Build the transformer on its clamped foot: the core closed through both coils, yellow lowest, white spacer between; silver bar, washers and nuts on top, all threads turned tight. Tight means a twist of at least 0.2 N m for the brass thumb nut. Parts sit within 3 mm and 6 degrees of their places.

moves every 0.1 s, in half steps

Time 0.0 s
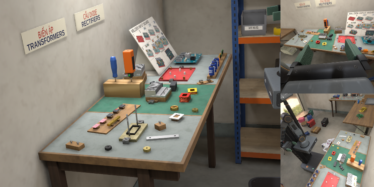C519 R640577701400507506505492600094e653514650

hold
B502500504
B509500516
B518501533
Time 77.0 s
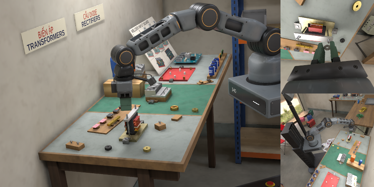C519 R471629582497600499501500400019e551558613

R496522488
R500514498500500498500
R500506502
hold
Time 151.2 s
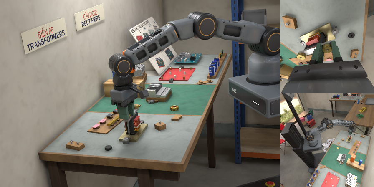C519 R471636582500600501446501416026e548566611

R500498498498614500500
R500498498498614502500
R500498498500616502500
R500498498500616500500
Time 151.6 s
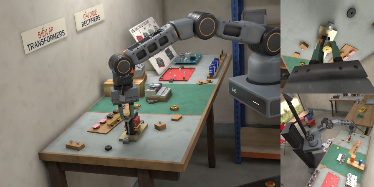C519 R471636582500600501400500493026e548566611

R500498498500614500500
R498498498500606502522
R498498498500572502500
R498500498498524500500
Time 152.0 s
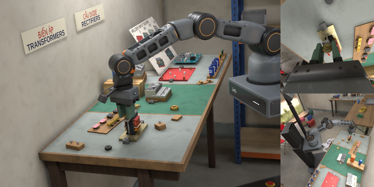C519 R471636582500600501420500560026e548566611

R498500498498462500500
R500500498500412500500
R502500500500390500500
R500500500500386500500
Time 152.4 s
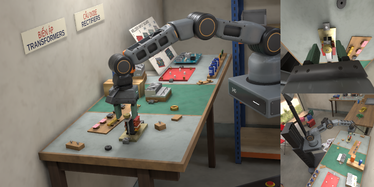C519 R471636581500600500401500515048e548566611

R500500502500384500500
R500500500500384500500
R500500500500384500500
R500500500500386500500
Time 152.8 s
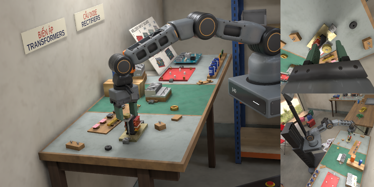C519 R471636581500600500416500445048e548566611

R500500500500386500500
R500500500500386500500
R500500500500384500500
R500500500502384500500
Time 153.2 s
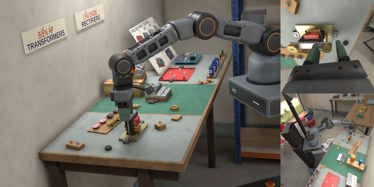C519 R471636581500600500495500400048e548566611

R500498500500386500500
R500500500500386500500
R500500502500386500500
R500500500502384500500
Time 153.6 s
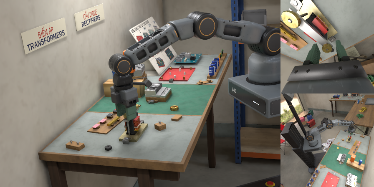C519 R471636581500600500563500422048e548566611

R500500500500384500500
R500500500500386500500
R500500502500386500500
R500500500500384500471
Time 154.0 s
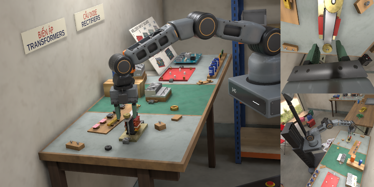C519 R471636582500600500600500504048e548565611

R500500500500384500500
R500500500500394500500
R500498500500432500500
hold
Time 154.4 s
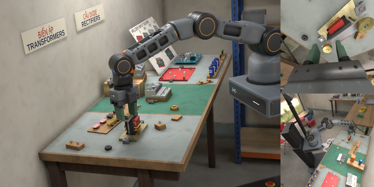C519 R471636582500600500573500568048e548566611

hold
hold
hold
hold
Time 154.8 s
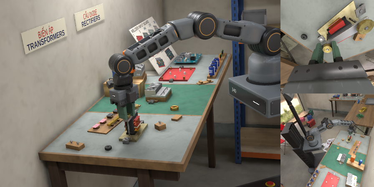C519 R471636582500600500572500569027e548565611

hold
R498500498500546500500
R498500498500592500500
R498500500500612500490
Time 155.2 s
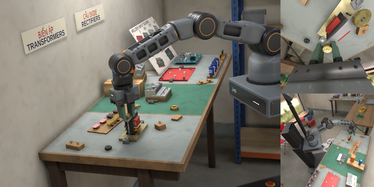C519 R471636582500600500585500553026e548566611

R498500500500614500500
R498500500500616500500
R500500500500616500500
R500500498500616500500
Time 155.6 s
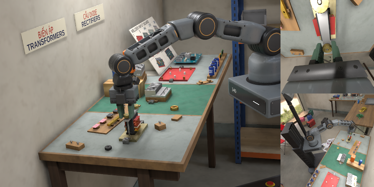C519 R471636582500600500593500464026e548566611

R500500498500616500500
R500500498500614500500
R500500500500614500500
R500500500500614500500
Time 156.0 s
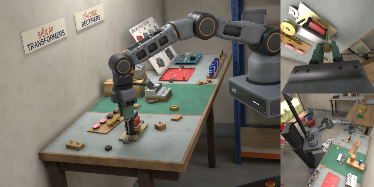C519 R471636582500600500536500407026e548566611

R500500500500616500500
R500500498500614500500
R500500498500614500500
R500500498500614500500
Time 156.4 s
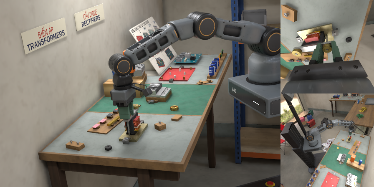C519 R471636582500600500455500411026e548566611

R500500498500614500500
R500500498500614500500
R500500498500614500500
R500500498500616500500
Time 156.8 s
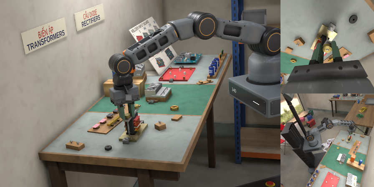C519 R471636582500600500407500463026e548566612

R500500498500616500500
R500500498500614500500
R500500498500606500522
R498500498500572500500
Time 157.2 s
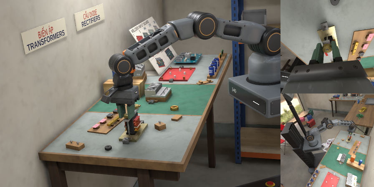C519 R471636582500600500414500551026e548566612

R498500498500524500500
R498500498500462500500
R498500498500412500500
R502502500500388500500
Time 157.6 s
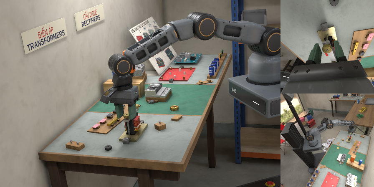C519 R471636581500600500410500545039e548566611

R502500500500384500500
R500500500500386500500
R498500500500386500500
R500500502500386500500
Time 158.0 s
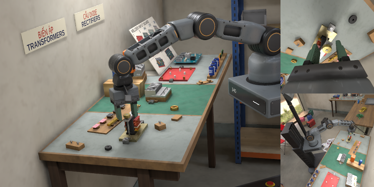C519 R471636581500600500411500454048e548566611

R500500502500384500500
R500500500500384500500
R500500500500384500500
R500500500502386500500
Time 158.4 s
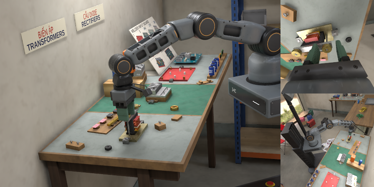C519 R471636582500600500475500403048e548566611

R500498500502386500500
R500500500500386500500
R500500500500384498500
R500500500500384500500
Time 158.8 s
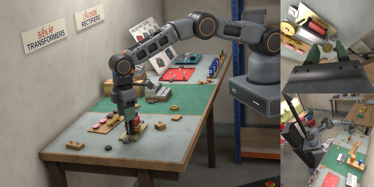C519 R471636582500600500554500416048e548566611

R500500500500386500500
R500500500500386500500
R500500500500386500500
R500500500500386500500
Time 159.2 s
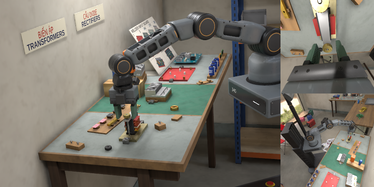C519 R471636581500600500599500484048e548566611

R500500500500384500471
R500500500500384500500
R500500500502392500500
R500498500500432500500
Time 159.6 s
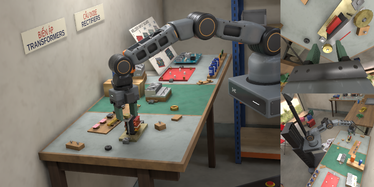C519 R471636581500600500579500561048e548566611

R500500500500474500500
hold
hold
hold
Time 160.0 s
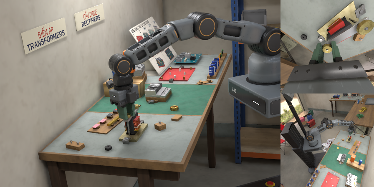C519 R471636582500600500572500570026e548566611

hold
R500500498500546500490
R500500498500592500500
R500500498500614500500
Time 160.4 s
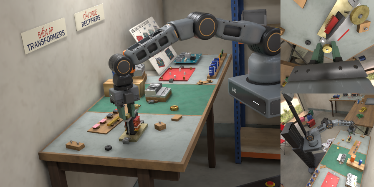C519 R471636582500600500594500535026e548566611

R500500498500616500500
R500500498500616500500
R498500498500616502500
R498500498500618502500
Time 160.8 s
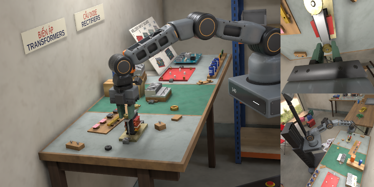C519 R471636582500600500589500455026e548566611

R498500498500616502500
R498500498500616502500
R498500498500616502500
R498500498500616502500
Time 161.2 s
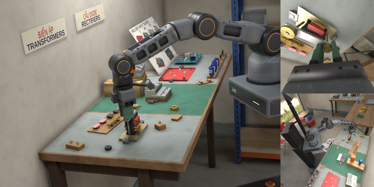C519 R471636582500600500527500404026e548566611

R498500498500616502500
R498500498500618502500
R498500498500618502500
R498500498500616502500
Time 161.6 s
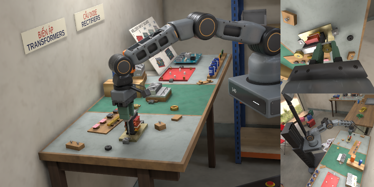C519 R471636582500600500456500410026e548566611

R498500498500616502500
R498500498500616500500
R500498498500616500500
R500498498500616502500
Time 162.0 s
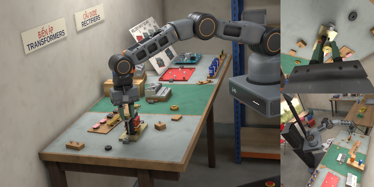C519 R471636582500600500402500482026e548566611

R500498498500616502500
R498498498500616502500
R498498498500608502523
R498500498500572502500
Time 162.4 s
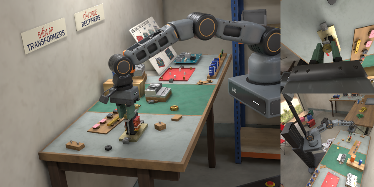C519 R471636582500600501418500557026e548566611

R498500498500524502500
R498500498500464500500
R500500498500414500500
R500500500500388500500
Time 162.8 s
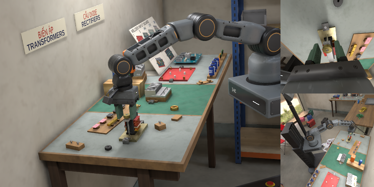C519 R471636581500600501403500525046e547567611

R500500502498384500500
R500500502500386500500
R500500500500386500500
R500500498500384500500
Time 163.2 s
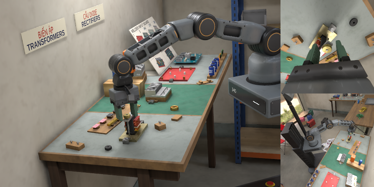C519 R471636581500600500416500445049e548566611

R500500500500384500500
R500500502500384500500
R500500500500386500500
R500500500500386500500
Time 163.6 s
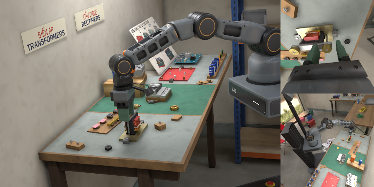C519 R471636581500600500484500401049e548566611

R500500500500386500500
R500498500500384500500
R498498500500384500500
R500500500500386500500
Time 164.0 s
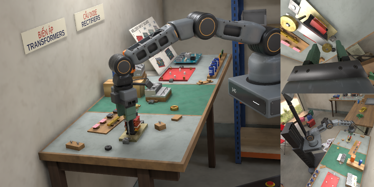C519 R471636581500600500563500422049e548566611

R500500500502386500500
R500500500502386500500
R500500500500386500500
R500500502500386498500
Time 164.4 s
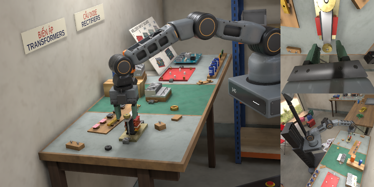C519 R471636581500600500600500494049e548566611

R500500500500384500500
R500500500500384500500
R500500500500384500468
R500500500500386500500
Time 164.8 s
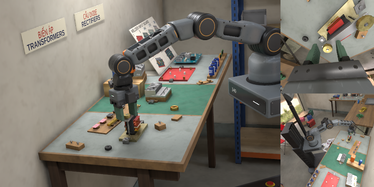C519 R471636582500600500578500562049e548566611

R500500500500394500500
R500500500500432500500
R500500500500472500500
hold
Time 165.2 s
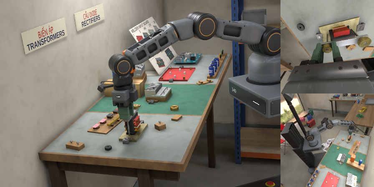C519 R471636582500600500537500593027e548566611

hold
hold
hold
R500500498500544500500
R500500498500586500500
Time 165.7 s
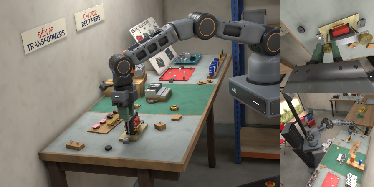C519 R471636582500600500555500584026e548566611

R500500498500606500500
R500500498500606500500
R500500498500606500500
R500500498500608500500
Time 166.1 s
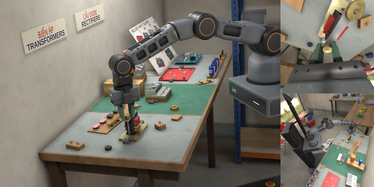C519 R471636582500600500597500524026e548566611

R500500498500608500500
R500500498500608500500
R500500498500606500500
R498500498500606500500
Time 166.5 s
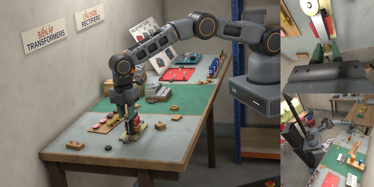C519 R471636582500600500587500450026e548566611

R498500498500608500500
R498500498500608502500
R500500498500608502500
R502500500500602500500
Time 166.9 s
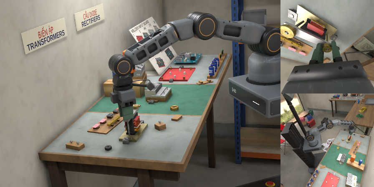C519 R471636582499600500537501407026e548566611

R502500500500578500500
R500500500500468500500
hold
hold
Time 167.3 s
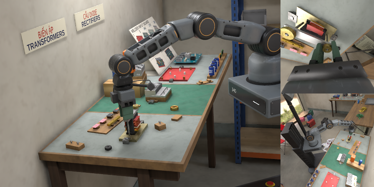C519 R471636582500600500533500406026e548566611

hold
hold
R500500500500528500500
R500500500500558500500
R500500500500572500500
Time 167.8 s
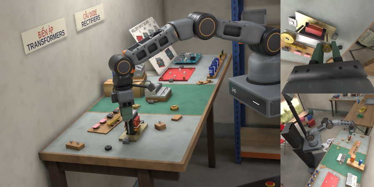C519 R471636582500600500515500401027e548566611

R500500500500572500500
R500500500500572500500
R500500500500568500500
R500500498500546500500
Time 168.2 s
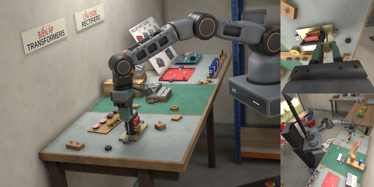C519 R471636582500600501465500406027e548566611

R500500498500524500500
hold
hold
R500500498500512502500
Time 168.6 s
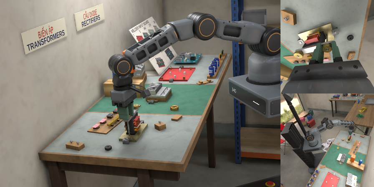C519 R471636582500600501456501410026e548566611

R500500498498524502500
R500500498498528500500
R500500498500528500500
R500500498500528500500
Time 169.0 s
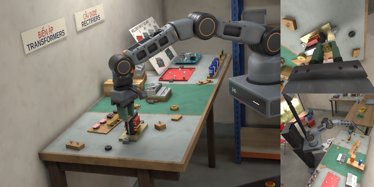C519 R471636582499600501440500420026e548566611

R500500498500526500500
R500500498498526500500
R500500498498528500500
R500500500500496500500
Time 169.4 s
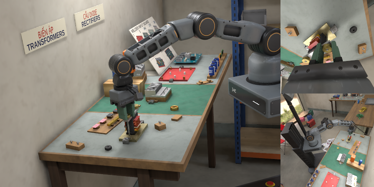C519 R471636582500600500426500433026e548566611

hold
hold
hold
hold
R500500500500524500500
